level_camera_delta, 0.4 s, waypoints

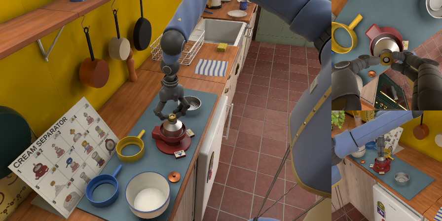R -5 729 825, 0 100 0, 92 0 39, 25, tips 0 -27 158, 15 20 160, -15 21 161. Base. Camera 1819, -3 64 77, 100 5 0

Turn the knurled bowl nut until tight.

R500500499501589500485t500506497i500494497m500493497 B500500500
